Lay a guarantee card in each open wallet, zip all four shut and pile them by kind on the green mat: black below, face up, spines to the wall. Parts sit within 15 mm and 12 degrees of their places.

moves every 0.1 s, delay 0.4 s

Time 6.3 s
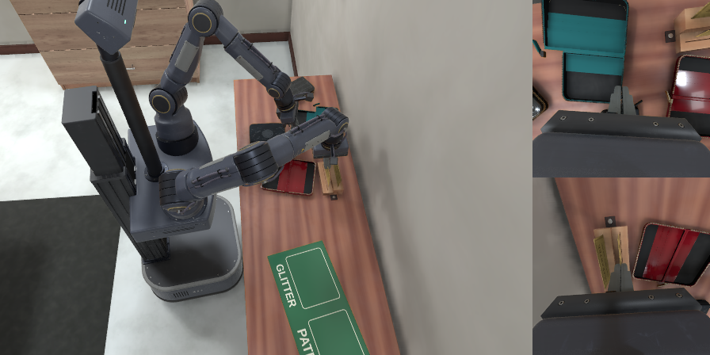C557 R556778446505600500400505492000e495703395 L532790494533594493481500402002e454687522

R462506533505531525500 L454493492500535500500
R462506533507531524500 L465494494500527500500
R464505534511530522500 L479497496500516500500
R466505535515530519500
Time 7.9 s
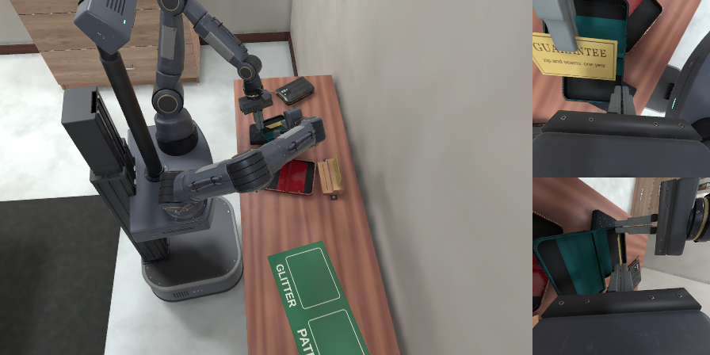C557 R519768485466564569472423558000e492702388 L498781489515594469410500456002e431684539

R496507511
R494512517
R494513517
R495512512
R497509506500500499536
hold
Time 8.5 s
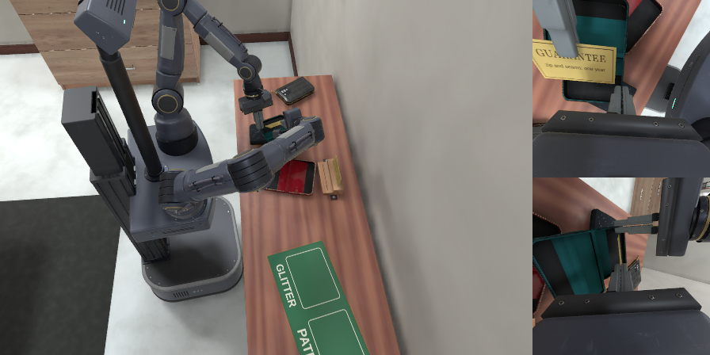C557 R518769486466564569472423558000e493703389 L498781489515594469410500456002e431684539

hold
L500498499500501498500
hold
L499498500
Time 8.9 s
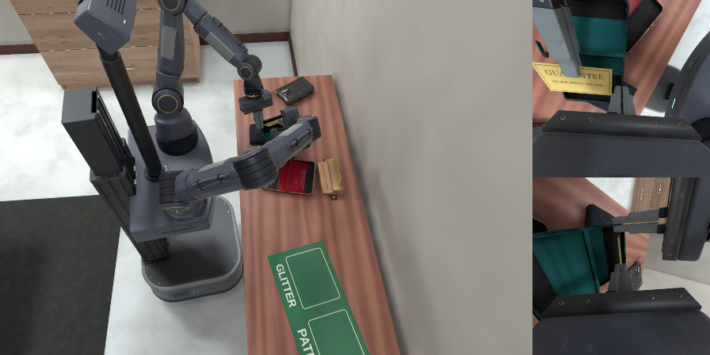C557 R517775492466564569472423558000e496705392 L498781489514594469410499456002e432684539

hold
hold
hold
hold
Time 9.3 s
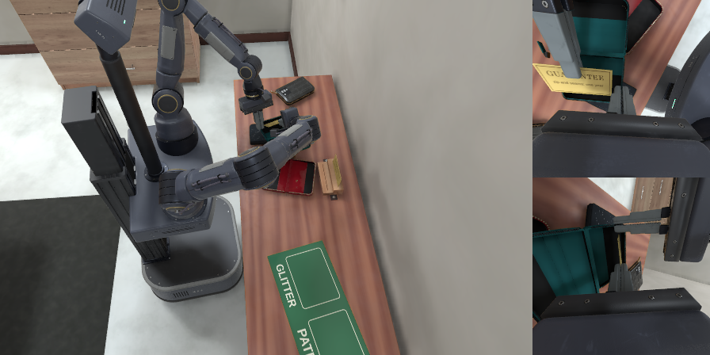C557 R517775492467564569471424558002e497705392 L498781489514594469410499456002e432684539

R499499499
R501498496
R503496491500500500504
R506495485
R509494479
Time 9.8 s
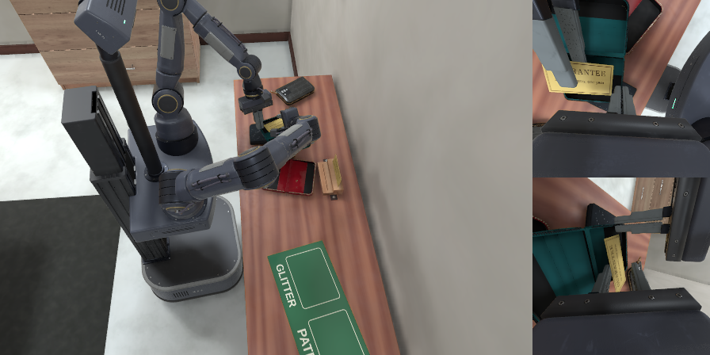C557 R517775492467565569472424558036e497705392 L498781489515594469410500456002e431684539

R513495470498500499500
R517495462497500498500
R519496458496500498500
R518496459496500498500
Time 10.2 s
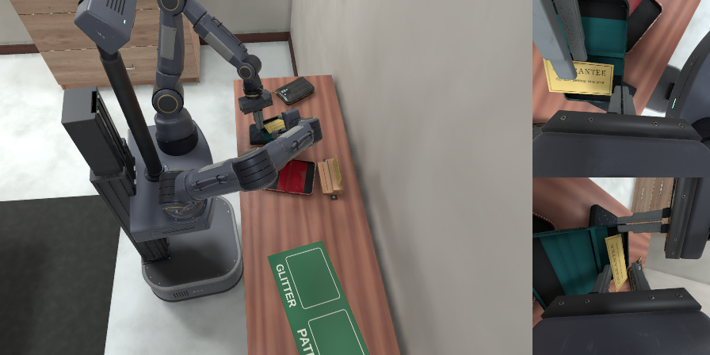C557 R518774489467565569472424558036e496704390 L498781489515594469410500456002e431684539

R515497464496499498500
R511497473497499499500
R506498485
hold
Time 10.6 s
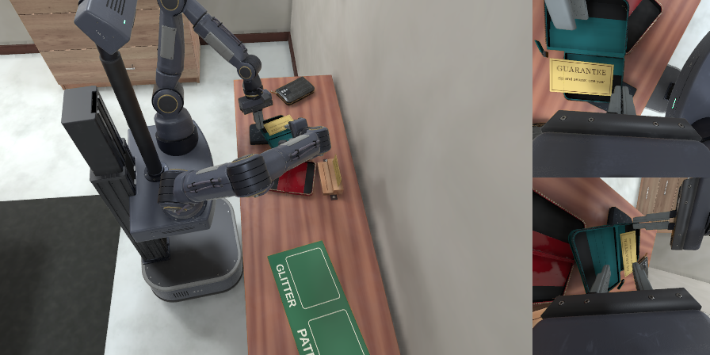C557 R525772474468567567470426561040e492703384 L498781489515594469410500456002e431684539

hold
hold
hold
hold
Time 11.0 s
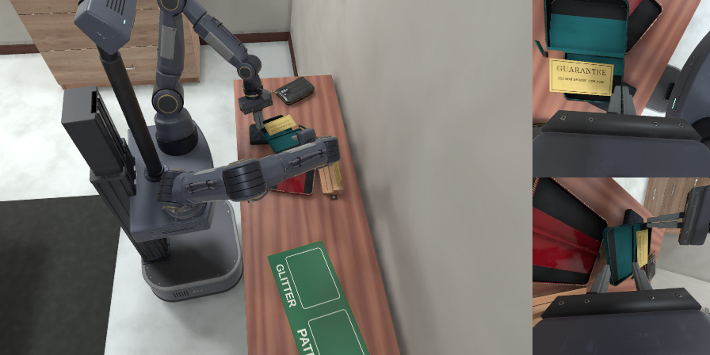C557 R530771462469571564469429563040e490702381 L498781489515594469410500456002e431684539

hold
R499500501
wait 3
R499512498
R499526499500501500500
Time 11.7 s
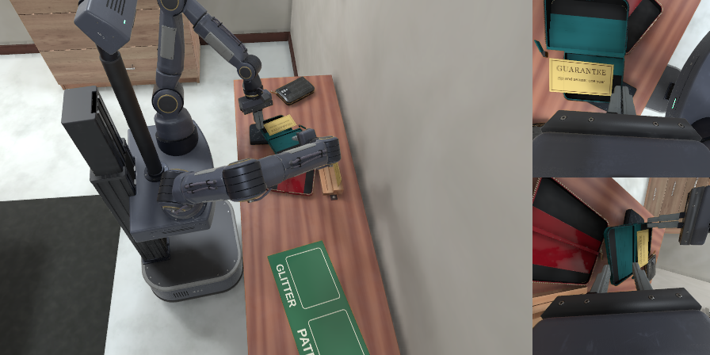C557 R530772462468571563469429563040e490702381 L498781489515594469410500456002e431684539

R496534505
R492530513
R489517519
R489499520
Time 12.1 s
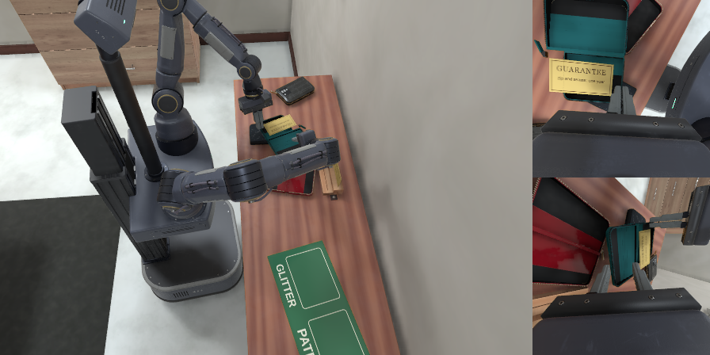C557 R530775462468571563469429563040e490703381 L498781489515594469410500456002e431684539

R493479512500500499500
R496467504
R496461504 L500499499
R495461508
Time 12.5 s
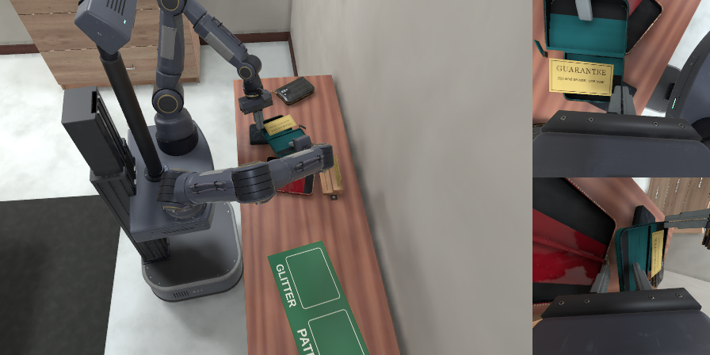C557 R527785468469571564469429564040e495707383 L498781489515594469410500456002e431684539

R492465514
R489469520
R486476525
R485482527
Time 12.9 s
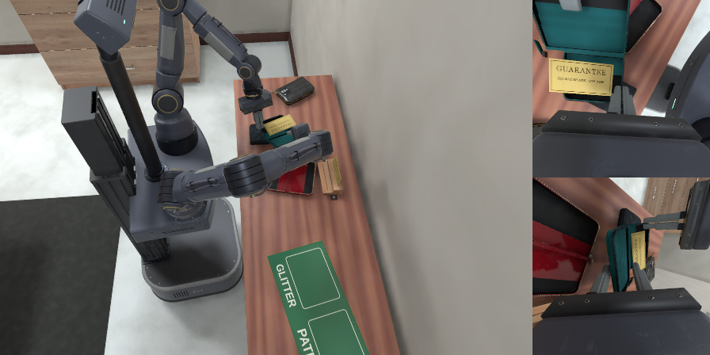C557 R526772471469571564469429564040e490701384 L498781489515594469410500456002e431684539

R485490527
R486496525
R487501523
R488503520
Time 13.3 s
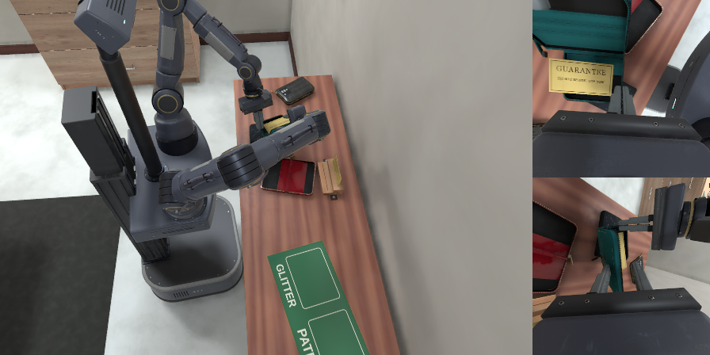C557 R521761479469571563469429564040e487697388 L498781489515594469410500456002e431684539

R493503512
hold
hold
hold
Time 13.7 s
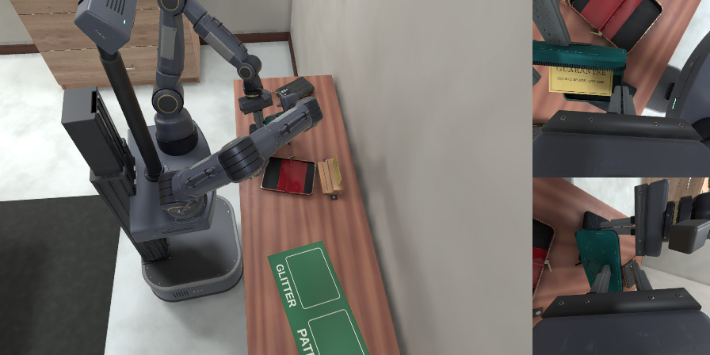C557 R516759490469571563469429564040e487696393 L498781489515594469410500456002e431684539

hold
hold
hold
hold
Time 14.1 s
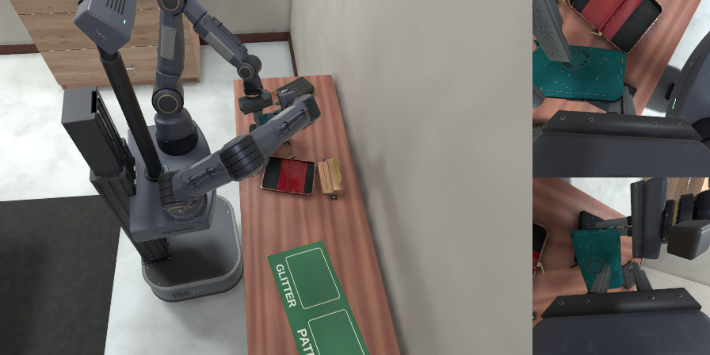C557 R515760492469571563469429564040e488696395 L498781489515594469410500456002e431684539

R502496494
R505491487
R509487481
R511487478500499499482e497501489 L501499500500498500500
R516496478497494494500 L511500501500490500500
R522506478495487487500 L522502502500481500500
R531515475492480480500 L535504503500471499500
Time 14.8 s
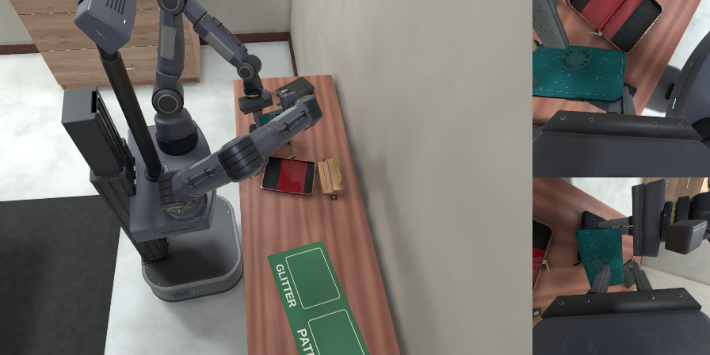C557 R517759490469571564469429564040e487696393 L498781489515594469410500456002e431684539

R538518470490476476500 L542504503500465499500
R541519467490474474500 L545504504500462499500
R543519466489473474500 L546505505500461499500
R542519466487472477500 L545505505500461499500
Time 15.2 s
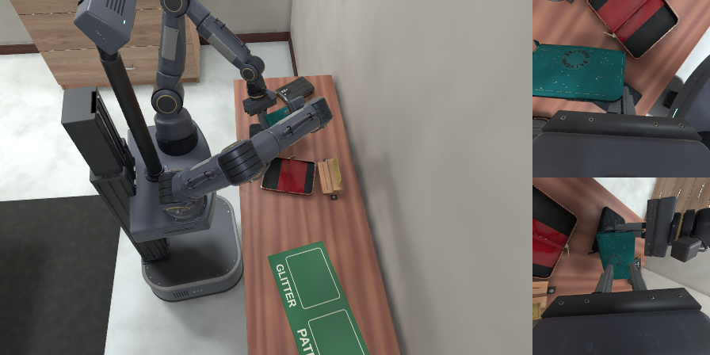C557 R523757481470576558457435563029e487697391 L503782489518594471417499444002e434684538

R541518466485470481500 L544505505501461500500
R542517466484469483500 L544506505501461500500
R542517467484469484500 L541511505501464499500
R536514472486474485500 L526523504500476499500
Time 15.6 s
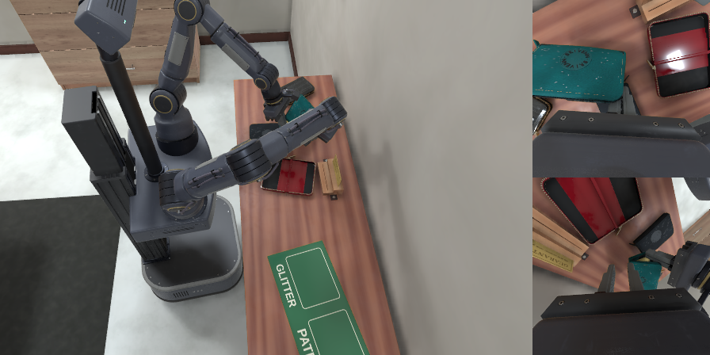C557 R542766465484593534415470544022e492700394 L523784491531594486462499407002e445685529

R527510479489479488500 L511533502500489499500
R515505488493488493500 L501529501500496499500
L499517501500499500510
L498507500500500500508
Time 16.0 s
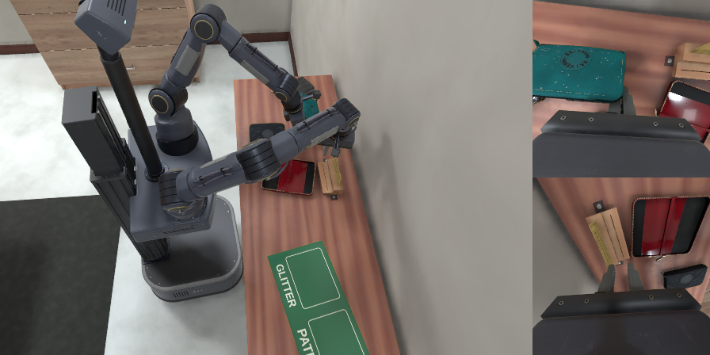C557 R559773451497600509400497506022e498705399 L541789493534594505513500401002e458689514

hold
hold
hold
hold
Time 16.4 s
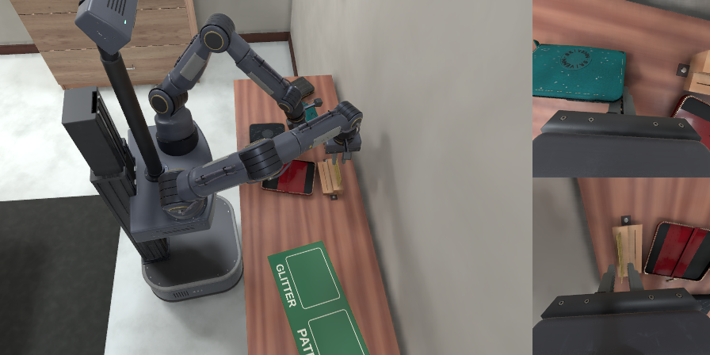C557 R565775447505600500400505492022e500707400 L543798493534594506519500402002e465693508

hold
hold
hold
L497494500
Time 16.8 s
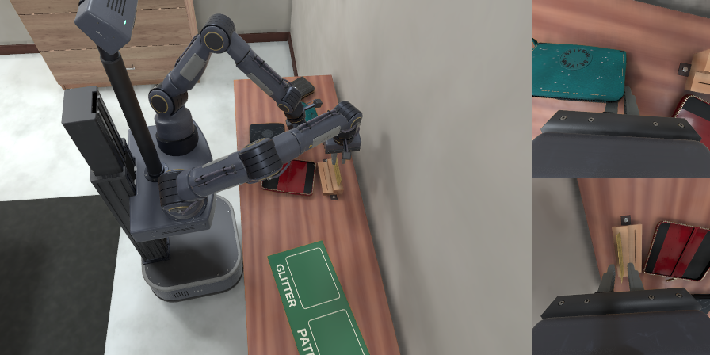C557 R565775447505600500400505492022e499707400 L542799493534594506519500402009e466693508

L493491499
L488492498
L485496497
L486499497
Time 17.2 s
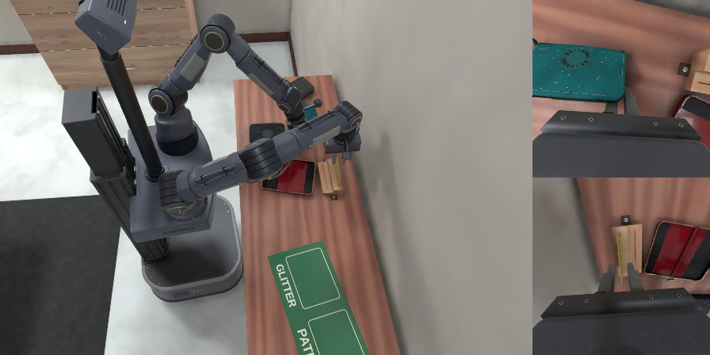C557 R565775447505600501400505492022e499707400 L542799493534594506519500402009e466693508

L488502498
L490502499
L491502499
L493502499
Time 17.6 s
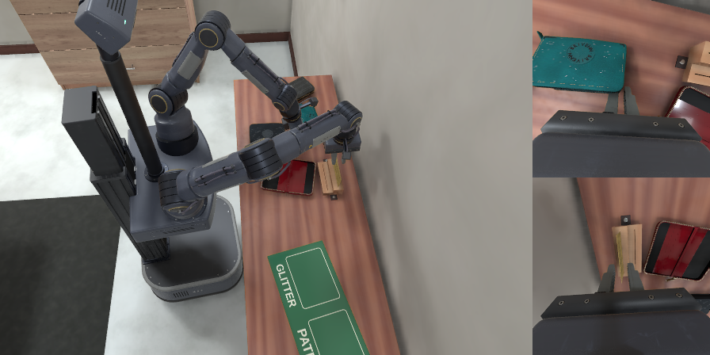C557 R565775447505600501400505492022e499706400 L538797492534594506519500402009e462691508

L493502499
hold
hold
hold
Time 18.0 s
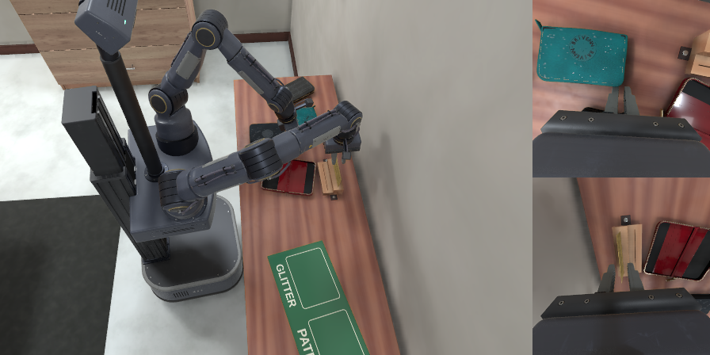C557 R565775447505600501400505492022e500707400 L534798491534594506519500402009e460689508

L499484499
L497470495500501500513
L488471475500504500500
L478484454500508500500
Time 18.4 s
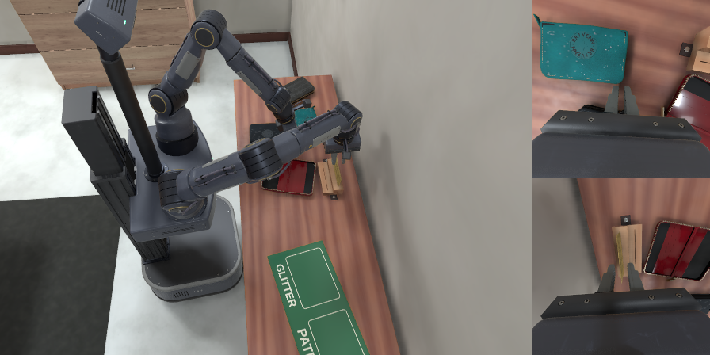C557 R565775447505600501400505492022e500707400 L533798491534594506519500402009e459689507

L472494441500510500500
L471497438500511500500
L470499437500511500500
L471499440500510500500
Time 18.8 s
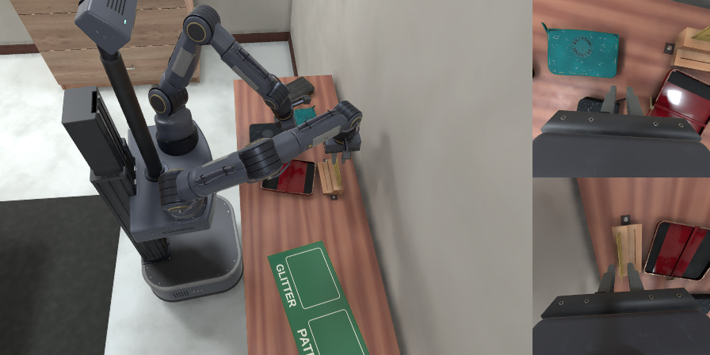C557 R565775447505600500400505492022e499706400 L530789485534594505515500401022e454686508

L470500438500511500500
L472500441500510500500
L476499449499509500500
L481499461499507500500
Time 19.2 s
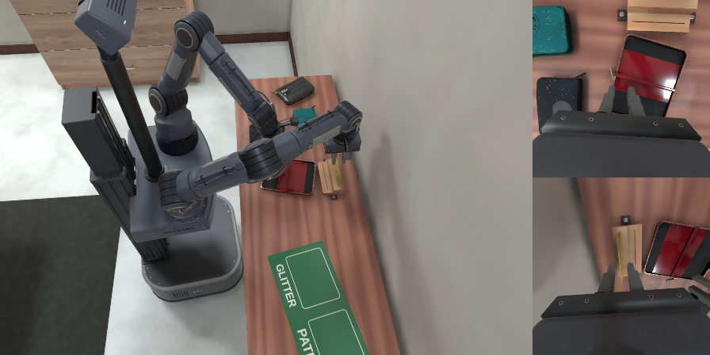C557 R565775447505600501400505492022e500707400 L518788459534594500500500400022e450684499

L489499478500504500500
hold
hold
hold
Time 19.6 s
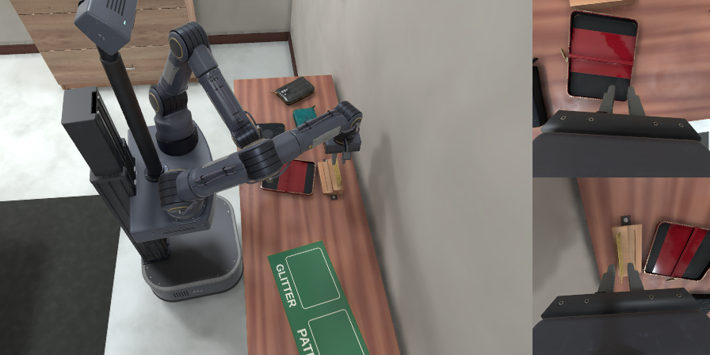C557 R565775447505600501400505492022e500707400 L507788437534594495486500401022e447685488

hold
hold
hold
R499506501 L499507502
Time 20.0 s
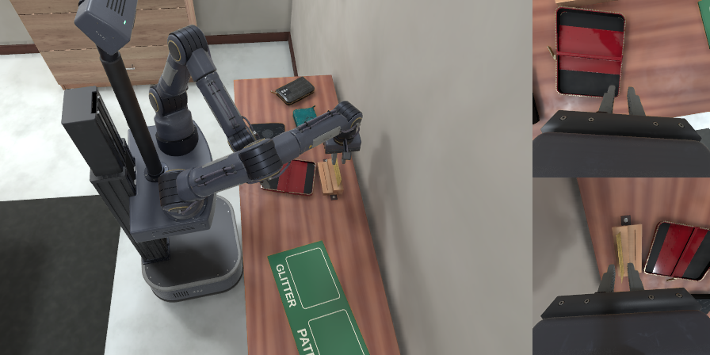C557 R565775447505600501400505492022e500707400 L505788433534594495484501401022e446686485

R498514501 L499516502
R499520501 L498522502
R499519500 L498522501
R499514500500500499500 L499517501499500500500
R498508500500500499478 L499510501499500500478
R498504501 L499505501
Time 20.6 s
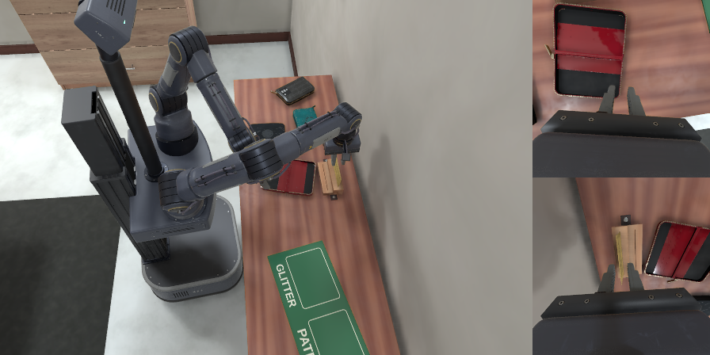C557 R565778447505600501400505492022e500707400 L505791433534594495484500401022e447686484

R499502501 L499502500
hold
hold
hold
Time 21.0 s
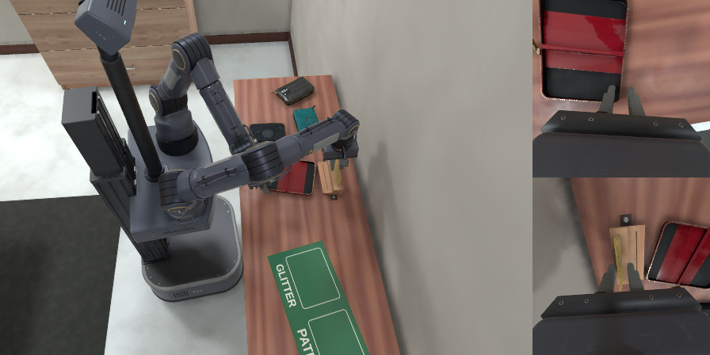C557 R565785447506600501400506492022e501709400 L505798434534594494484500401022e449689480

hold
hold
hold
hold
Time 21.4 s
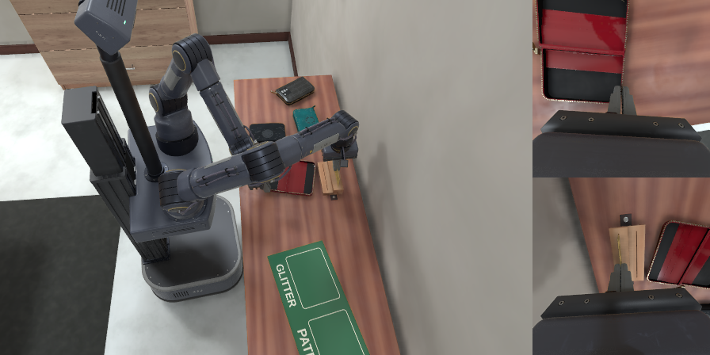C557 R565785447506600501400506492000e501709400 L505799434534594494484500401003e449689480

hold
R499499501
R499499502
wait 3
R499483500 L499485501
R499466500 L499471503500502500500
R497448501500502501500 L500464513500512499500
R493444503501505503500 L502469525500523499500
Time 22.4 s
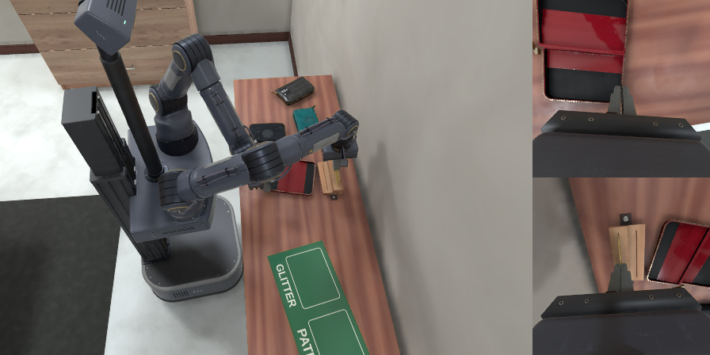C557 R565785447505600501400505492000e501709400 L505799434534594494484500401002e449689480

R483461505503516510500e499498504 L503479535500532500500
R472485508505527518500 L504488540500536500500
R466502508505534523500 L504493542501538499500
R464505510506535523500 L503493542501539499500
